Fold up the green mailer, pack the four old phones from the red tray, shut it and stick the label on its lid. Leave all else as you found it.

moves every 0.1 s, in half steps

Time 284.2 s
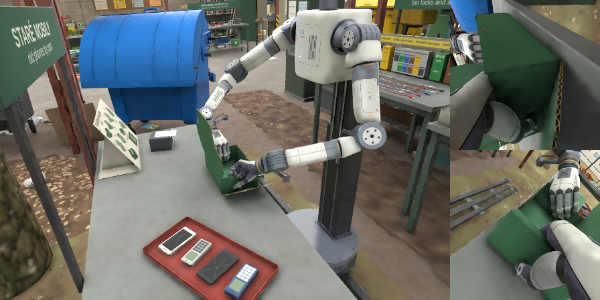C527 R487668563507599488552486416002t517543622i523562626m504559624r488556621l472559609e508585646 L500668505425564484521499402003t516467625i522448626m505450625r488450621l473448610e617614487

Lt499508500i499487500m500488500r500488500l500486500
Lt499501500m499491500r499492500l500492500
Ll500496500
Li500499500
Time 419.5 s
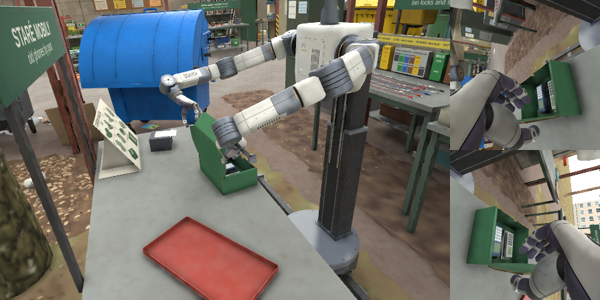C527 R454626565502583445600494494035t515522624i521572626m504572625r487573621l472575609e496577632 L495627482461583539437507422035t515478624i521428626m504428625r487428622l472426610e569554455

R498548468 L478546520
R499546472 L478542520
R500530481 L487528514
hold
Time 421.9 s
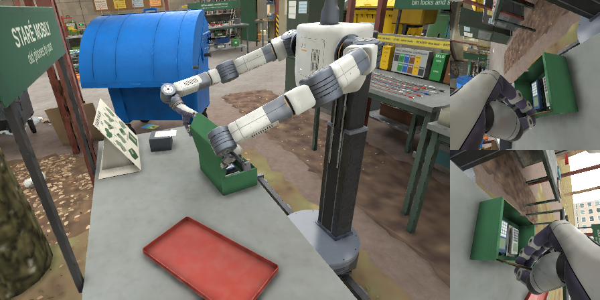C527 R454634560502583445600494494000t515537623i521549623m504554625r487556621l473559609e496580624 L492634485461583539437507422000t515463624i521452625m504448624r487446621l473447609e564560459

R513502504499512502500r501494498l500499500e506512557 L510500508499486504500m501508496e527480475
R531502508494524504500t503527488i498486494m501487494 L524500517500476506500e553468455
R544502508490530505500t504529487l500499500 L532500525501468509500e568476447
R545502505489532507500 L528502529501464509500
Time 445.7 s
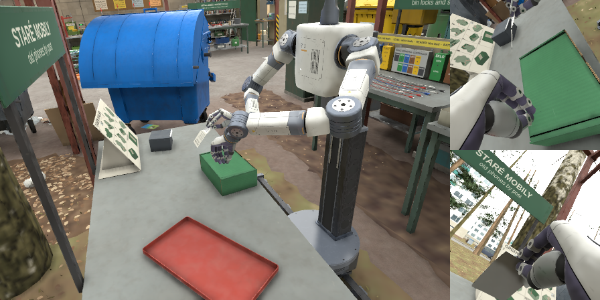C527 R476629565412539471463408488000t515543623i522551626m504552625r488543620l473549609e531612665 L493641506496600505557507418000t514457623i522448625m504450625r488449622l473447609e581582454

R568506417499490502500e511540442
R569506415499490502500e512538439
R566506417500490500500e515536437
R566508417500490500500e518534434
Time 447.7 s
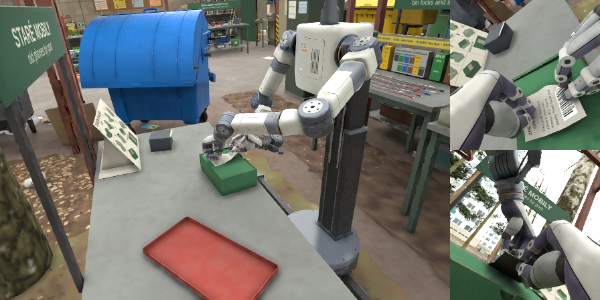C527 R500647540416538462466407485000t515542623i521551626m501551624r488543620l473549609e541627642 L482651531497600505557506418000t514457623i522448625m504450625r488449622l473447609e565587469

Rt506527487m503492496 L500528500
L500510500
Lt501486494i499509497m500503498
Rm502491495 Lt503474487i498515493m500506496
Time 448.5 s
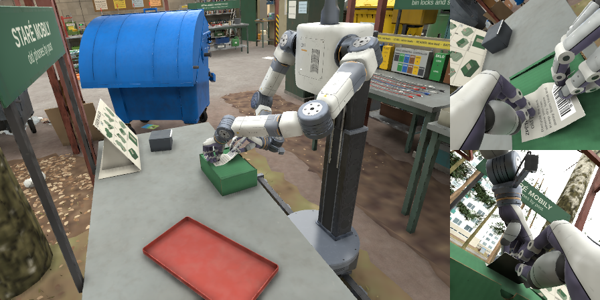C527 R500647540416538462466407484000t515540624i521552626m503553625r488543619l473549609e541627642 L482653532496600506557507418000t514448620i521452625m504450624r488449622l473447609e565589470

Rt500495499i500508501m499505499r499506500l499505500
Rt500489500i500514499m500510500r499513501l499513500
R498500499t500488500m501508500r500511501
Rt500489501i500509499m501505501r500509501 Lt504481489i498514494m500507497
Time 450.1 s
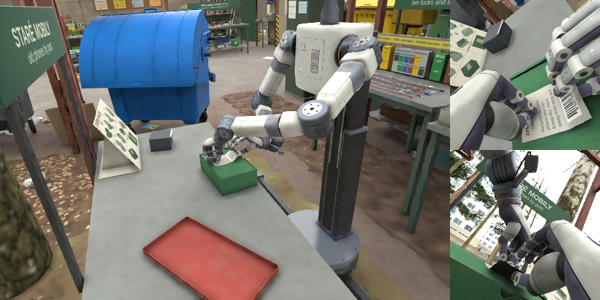C527 R500648540416538462466407484021t515527625i521563626m504563625r488563621l472565609e541627642 L482653532496600506557507418000t514452619i524452625m503453624r488449622l473447609e565589470

R519500506 Lt496506501
R522498510
R526498511t500504499e505500510
R532498513t500505499e507502511
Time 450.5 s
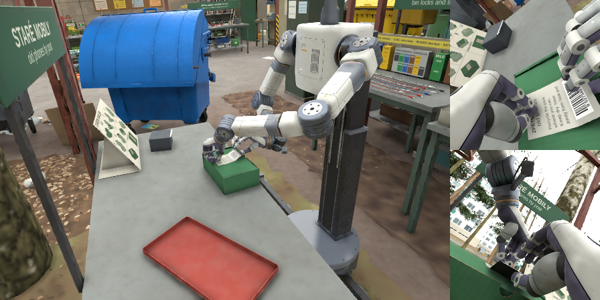C527 R504648542416538462466407484021t515526625i521563626m504563625r488563621l472565609e542627643 L482653532496600506557507418000t514454618i525450626m503452624r488449622l473447609e565589470

R540496518e514504515 Lt496504501
R546494520t499506499e517504518
R535494514t499506498
Rt500504499 Li499500500
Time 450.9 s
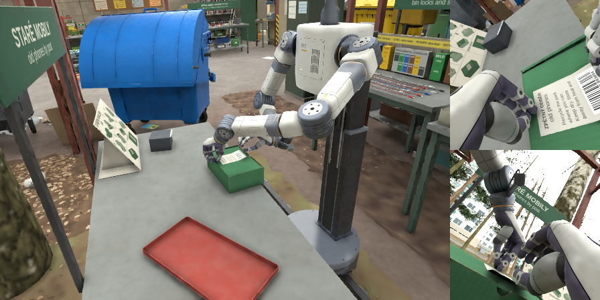C527 R512647545416538462466407484016t515532624i521563626m504563625r488563621l472565609e545628646 L482653532496600506557507418000t511457619i525449626m502449626r488449622l473447609e565589470

Rt500501500 Lt499496499i498503499m501502499
Rt500499501 Lt500483493i497510496m501506497
Lt502473486i496517493m501509495
Lt501481490i497511495m501507496
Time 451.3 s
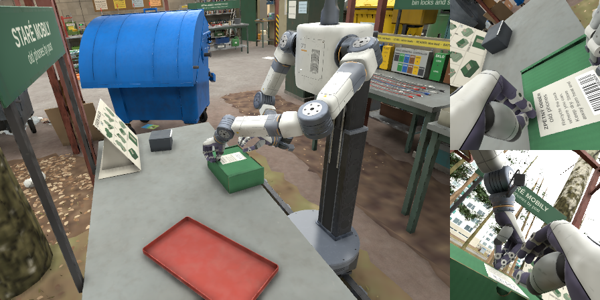C527 R512647545416538462466407484016t515531624i521563626m504563625r488563621l472565609e545628646 L482653532496600506557507418000t511453619i521455624m502449626r488449622l473447609e565589470

R508494515 L499498496t500490495i500504499m502505498
R523484546 L499480496t501499499i503499501m503505498
R524476573502494494500t500488500i500511500m500512500r500511500l500511500 L520474511t499507502i501492503m502504499
R508472583506486489500t500487500i500512500m500513500l500512500 L552488532m501504498
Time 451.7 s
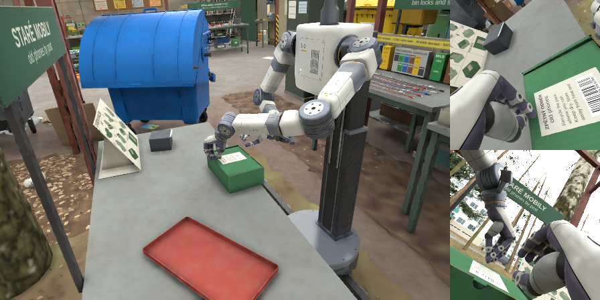C527 R515643556418541460464409482027t515526625i521568626m504568625r488569621l472570609e545625655 L485650533496600505557507418000t510454618i522455624m503447627r488449622l473447609e566588468

R490470581509480486500r500510500l500511500e462426605 L559510537
R477472575511478485500 L532524519i501496501m501503498
R469472568512476483500 L507526504
R467474567513476481500
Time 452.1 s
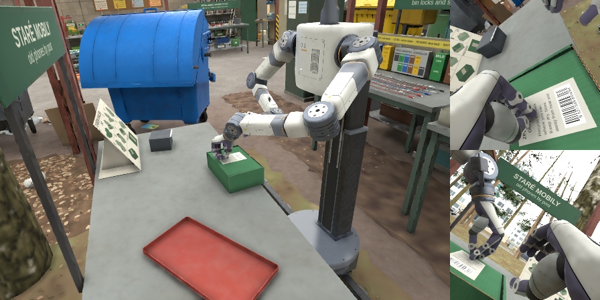C527 R510637571431553451457416468042t514518624i521575626m504575625r488575621l472578609e538608677 L491653537496600506557507418000t510456619i522455624m503449625r488449622l473447609e569589466

R469472568512476483500 L501502498
R471472568512476483500 L501488496e498488493
R476478553509482486500 L513482504e502486488
R487488527 L535486516i500496501e512492483
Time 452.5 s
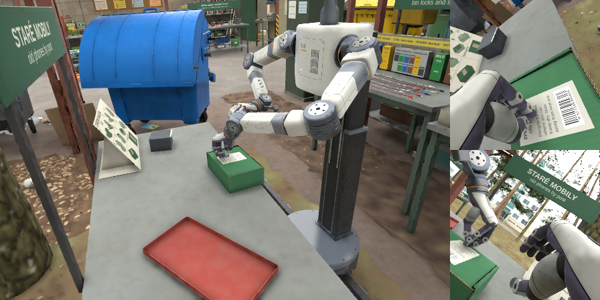C527 R505633584445564447454423455042t514518624i521575626m504575625r488575621l472578609e535584693 L493650538496600505557507418000t510456619i522455624m503448626r488449622l473447609e569588465

R498496506501498498500 L557498525e521500482
L563500526
L548508520
L524524510
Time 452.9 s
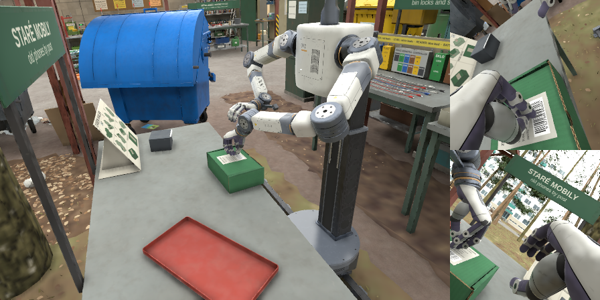C527 R506632584446564446454424455042t514518624i521575626m504575625r488575621l472578609e535583694 L503651542496600505557507418000t510456619i521455624m503448626r488449622l473447609e574588462

L505526504
L499516502
L492510497t500501500
L480508491m500500501
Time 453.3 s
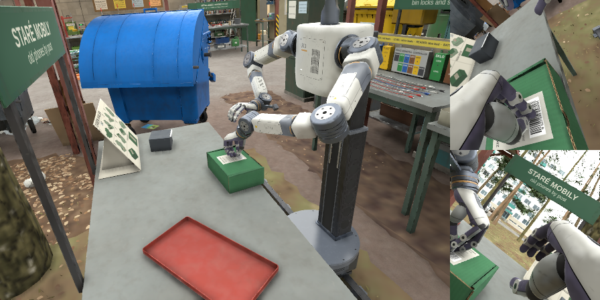C527 R506632584445564446454423455042t514518624i521575626m504575625r488575621l472578609e535583694 L503653543496600506557507418000t510457619i521455624m504450624r488449622l473447609e574590463

R498502499 L465508486t500501500
L459510484m499499501
L468510487
L482510490t501501500m499498502
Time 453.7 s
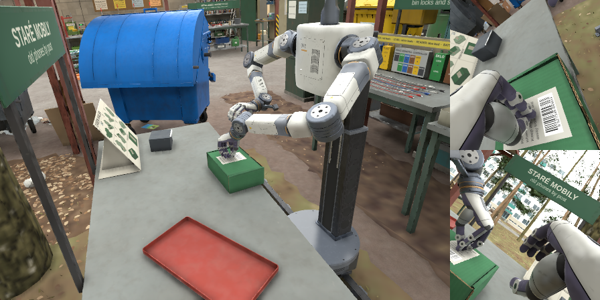C527 R506633584445564446454423455042t514518624i521575626m504575625r488575621l472578609e535583694 L497653541496600506557507418000t510458619i521455624m503451624r488449622l473447609e571589465

L492496493m499497502
L496472494
L503448484t501503500i502493502m499496501r500498500l499498500
L517434463t501514502i503484504m500489501r499489501l498490501e522460461
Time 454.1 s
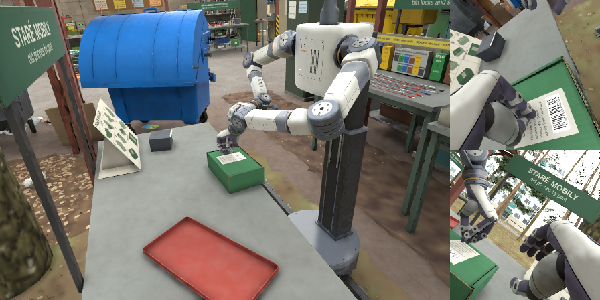C527 R505633583445564446454424455042t514518624i521575626m504575625r488575621l472578609e535583694 L497648539496600505557507418000t510458618i521455624m502448626r488449622l472447609e571587463

L532440443t500524502i503475504m500478502r500484500l499483501e540458450
L541456429t501524502i501471503m500479500r500482500l501483500
L545470422t502515502i499482500m501486499r501488499l501488500
L548476419i498488499r500490500l501491499
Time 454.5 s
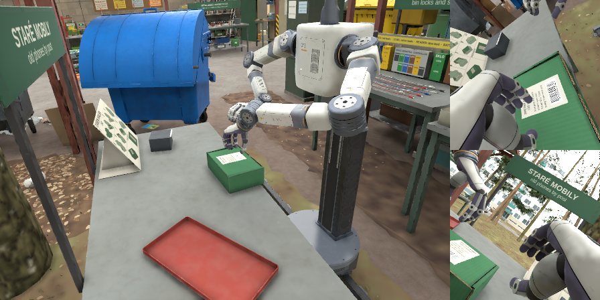C527 R506633583445564446454424455042t514518624i521575626m504575625r488575621l472578609e535583694 L506637523496600505557507418043t512484622i523426628m503425626r488429622l472427610e582579452

L550478420t502501501i498498498
L550478422t501499501m501500499
L548476421t501499501
L548476421t501499501e571468471
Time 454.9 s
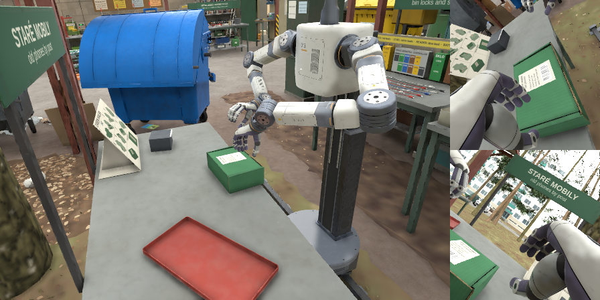C527 R506633584445564446454423455042t514518624i521575626m504575625r488575621l472578609e535583694 L517632506496600505557507418044t513483623i521425626m504424625r487424622l473423609e599575444

L538482439t501499501
L518492470t501499501
hold
Lt501499501
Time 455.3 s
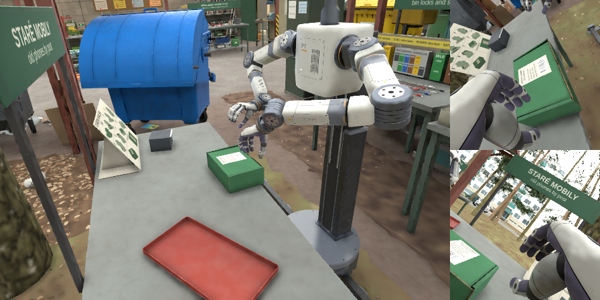C527 R506633583445564446454423455042t514518624i521575626m504575625r488575621l472578609e535583694 L521630500496600506557507418043t514483624i521425626m504424625r487424622l473423609e606571441

hold
hold
L523510527497486497500
L546520558496470494500
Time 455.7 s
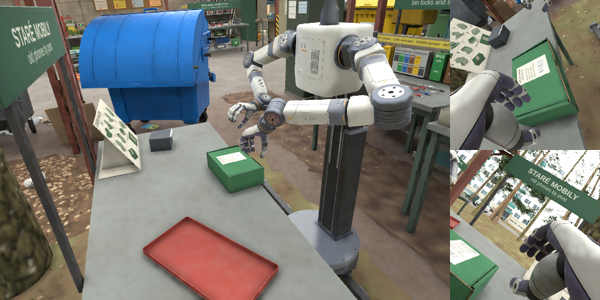C527 R505633583445564446454424455042t514518624i521575626m504575625r488575621l472578609e535583694 L523632504498600504562504422042t515482624i521425626m504424625r487424622l473423609e607571441

L555524574496464494500
L555522574496462494500
L552524572496462494500
L550524572494462492500
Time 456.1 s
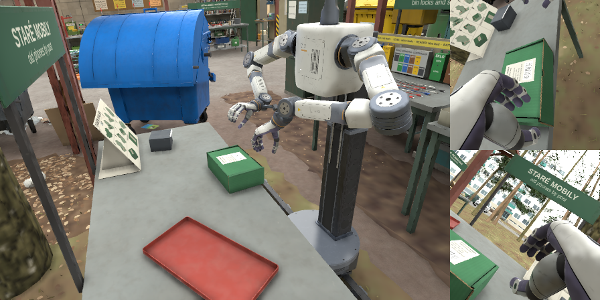C527 R506633584445564446454423455042t514518624i521575626m504575625r488575621l472578609e535583694 L535637519502600500581499441042t515482625i521425626m504424625r487424622l473423609e608576442

L546526570494462492500
L542528569496462494500
L527536564496462494500
L511546561496462492500
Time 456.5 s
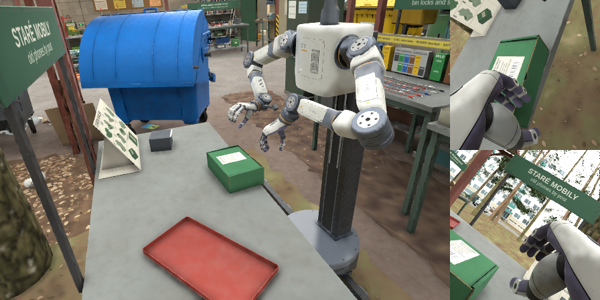C527 R506633584445564446454423455042t514518624i521575626m504575625r488575621l472578609e535583694 L543644534507600498594493466042t515482625i521425626m504424625r487424622l473423609e601590450

L494560555496462492500
L479570550496464492500
L466566537498468493500
L461552523499476496500e468532546
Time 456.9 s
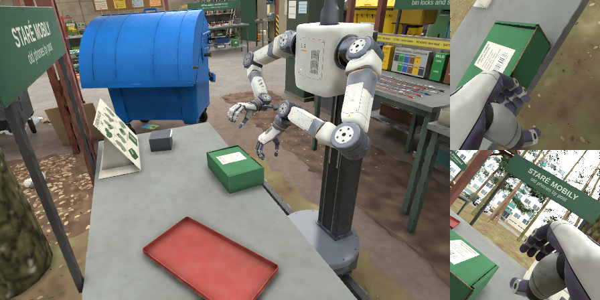C527 R505633584445564446454424455042t514518624i521575626m504575625r488575621l472578609e535583694 L539656542513599499598487488042t515482625i521425626m504424625r487424622l473423609e593606464

L459530503499486497500
L460510488
L460502482
L466496482r500497500
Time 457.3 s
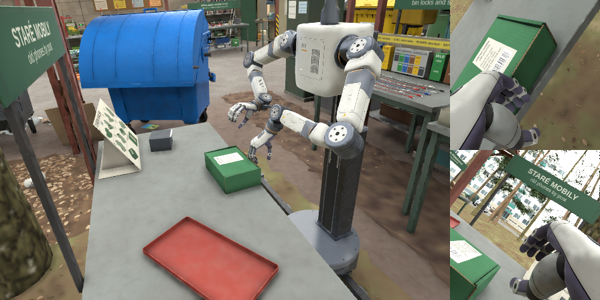C527 R506633584445564446454423455042t514518624i521575626m504575625r488575621l472578609e535583694 L530660541514599499599486494042t515482625i521425626m504424625r488427622l473423609e588607467

L495472490
L525444500r499496500
L537424496500502500500r500499500
L531416483500506500500t500505500i500494500m500495500r500495500l500494500e503464467
